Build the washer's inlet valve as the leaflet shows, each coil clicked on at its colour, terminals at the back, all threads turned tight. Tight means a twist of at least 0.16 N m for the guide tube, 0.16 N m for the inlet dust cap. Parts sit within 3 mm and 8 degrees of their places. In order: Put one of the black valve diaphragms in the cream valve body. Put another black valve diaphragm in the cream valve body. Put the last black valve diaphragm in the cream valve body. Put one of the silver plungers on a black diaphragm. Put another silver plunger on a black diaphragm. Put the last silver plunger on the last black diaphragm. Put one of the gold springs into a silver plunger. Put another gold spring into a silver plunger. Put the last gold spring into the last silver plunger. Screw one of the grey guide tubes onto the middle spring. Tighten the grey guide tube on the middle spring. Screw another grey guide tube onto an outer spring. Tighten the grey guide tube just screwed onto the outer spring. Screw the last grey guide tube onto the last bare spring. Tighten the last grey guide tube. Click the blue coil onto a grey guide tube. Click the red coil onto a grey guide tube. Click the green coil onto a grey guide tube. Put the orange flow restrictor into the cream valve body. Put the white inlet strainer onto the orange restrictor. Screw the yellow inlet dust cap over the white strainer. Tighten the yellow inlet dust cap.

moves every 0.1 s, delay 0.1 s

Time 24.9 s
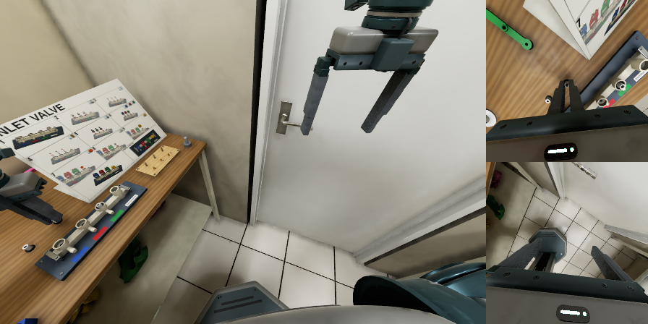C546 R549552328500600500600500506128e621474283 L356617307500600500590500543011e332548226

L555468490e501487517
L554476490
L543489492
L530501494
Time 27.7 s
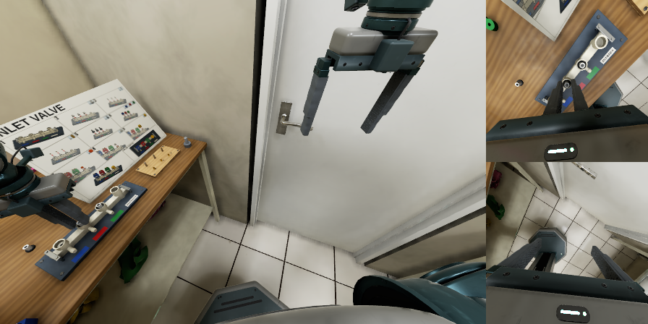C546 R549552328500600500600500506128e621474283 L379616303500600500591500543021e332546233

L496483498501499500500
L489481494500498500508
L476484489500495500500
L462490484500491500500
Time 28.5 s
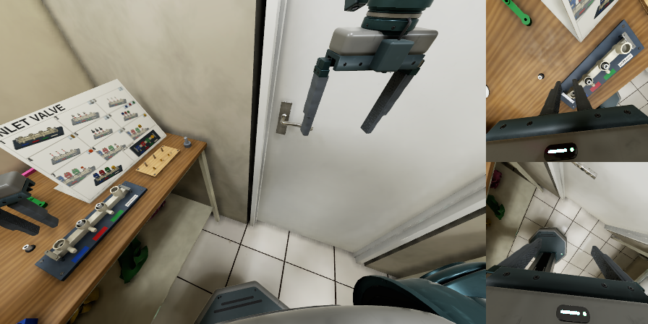C546 R549552328500600500600500506128e621474284 L359610295501600500583499556029e332552213

L459517482500491501500e505512474
L473519488500494501500e504509484
L487518494e502506492
L495514497e501503497
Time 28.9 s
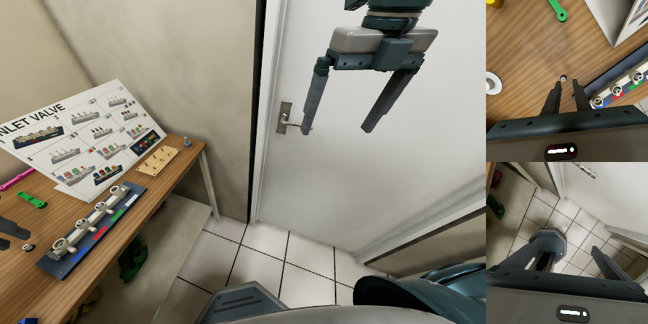C546 R549552328500600500600500506128e621474284 L346616290501600500577499564029e334555206

L500509499
L501503499
hold
hold
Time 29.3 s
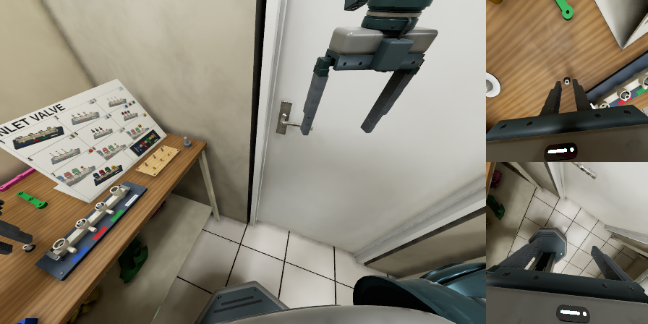C546 R549552328500600500600500506128e621474284 L345620290500600500576500564029e334556205

L501504500
L501510500
L501513499
L501512499
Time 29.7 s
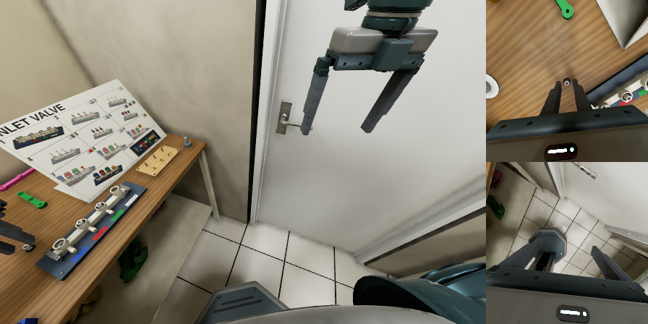C546 R549552328500600500600500506128e621474284 L345622290500600500576500564029e334556205

L501508499
hold
hold
L501499500500500500480
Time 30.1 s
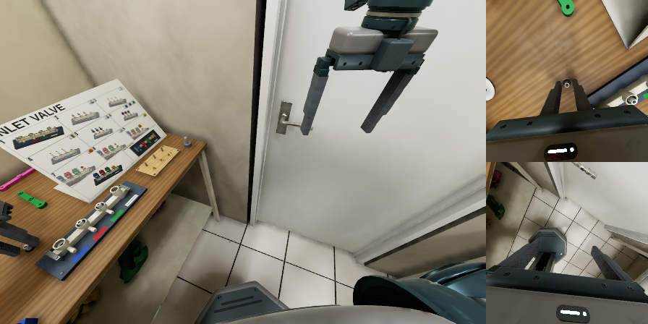C546 R549552328500600500600500506128e621474284 L345625290500600500577500564029e334556205

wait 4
L501499499500500500497
L501499499500500500506
hold
hold
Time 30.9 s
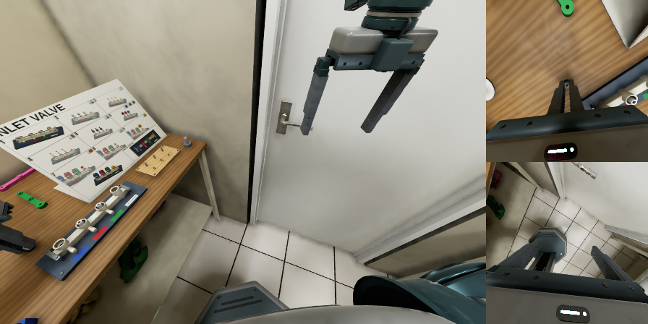C546 R549552328500600500600500506128e621474284 L345625290500600500577500564011e334556205

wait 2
L501493499
L502486499
L509475500
L519468499
L536463499
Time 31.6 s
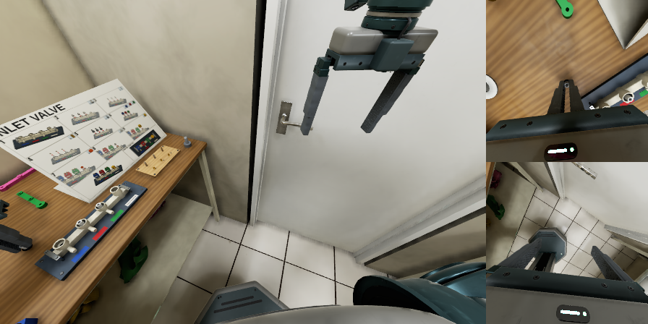C546 R549552328500600500600500506128e621474284 L346620290500600500576500564011e334555206

L551463499
L560468499500500500500
L560476499
L549489498
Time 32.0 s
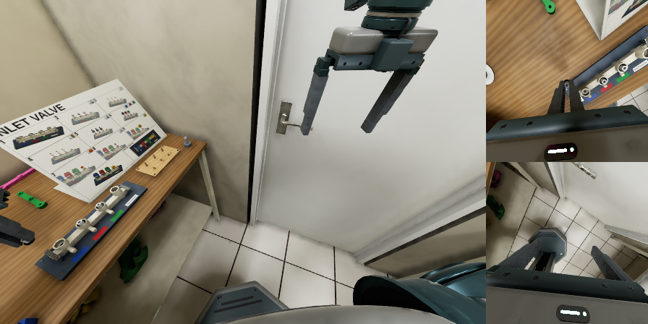C546 R549552328500600500600500506128e621474284 L360609290499600501576500564011e333553210

L535501498
L519510498
L509513499
L503510499
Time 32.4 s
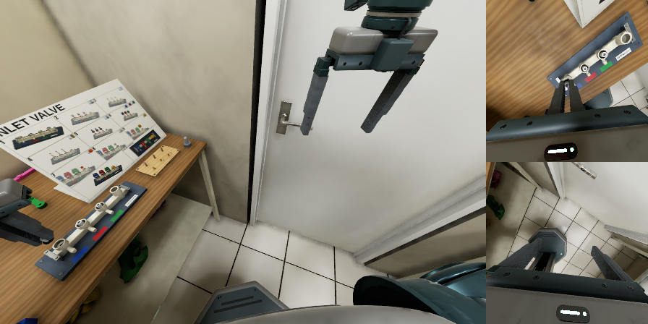C546 R549552328500600500600500506128e621474283 L374608289500600500576500564011e332551216

hold
hold
hold
L501502500
L501505500
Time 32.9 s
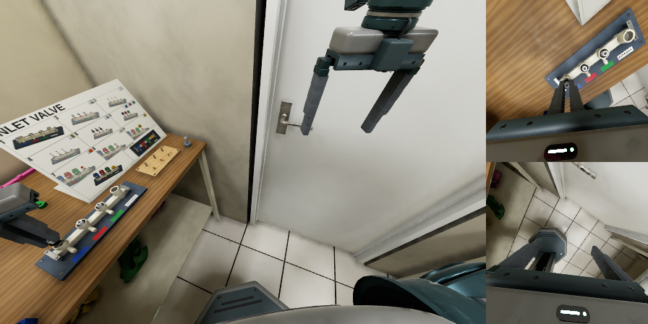C546 R549552328500600500600500506128e621474284 L374610289500600500576500564011e332551216

L500509500
L500510499
L501510499
L501509499
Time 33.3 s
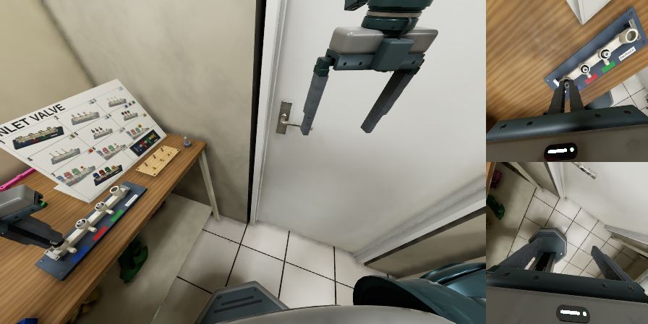C546 R549552328500600500600500506128e621474283 L374614290500600500576500564011e332551216

L501506499
hold
hold
hold
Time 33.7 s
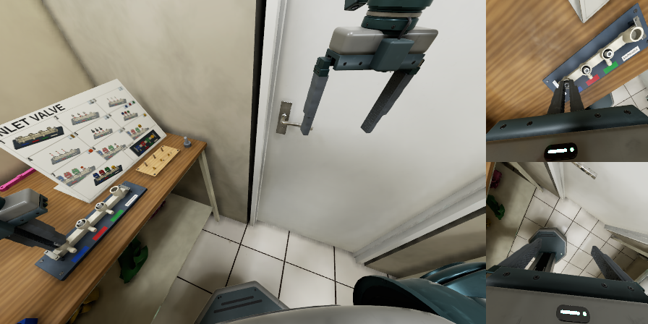C546 R549552328500600500600500506128e621474284 L374616289500600500576500564011e332552216

L501499499500500500510
hold
hold
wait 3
L501494499
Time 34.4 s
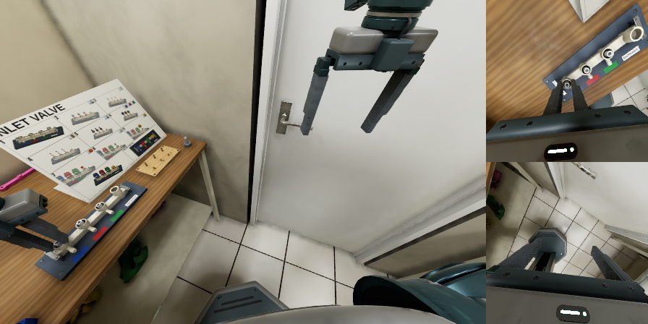C546 R549552328500600500600500506128e621474284 L374616289500600500576500564021e332552216

L501487501
L503478507
L505473516500500500503
L510474533e500480542
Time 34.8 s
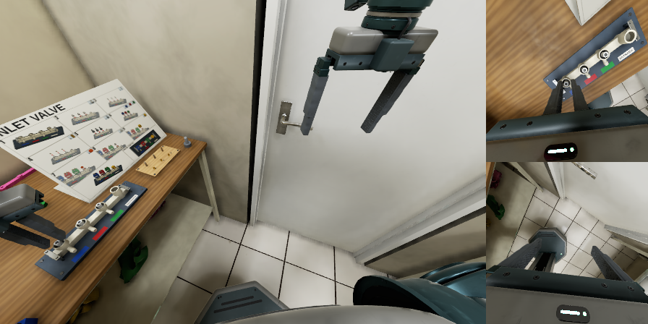C546 R549552328500600500600500506128e621474284 L375611291500600500576500564022e332551217

L515478550e501472558
L519484562
L521489568
L522494570
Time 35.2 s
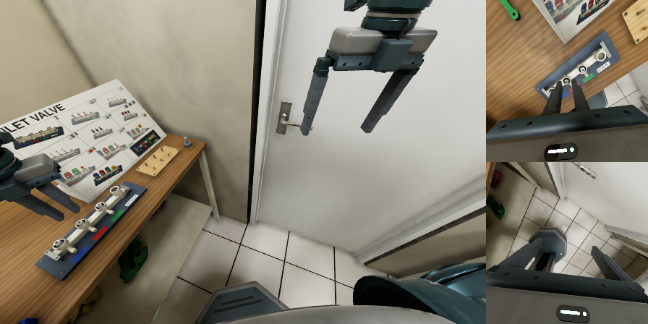C546 R549552328500600500600500506128e621474283 L380604311500600499576500565024e333540241

L522496570
L522498570e523482569
L522499571
L521501571
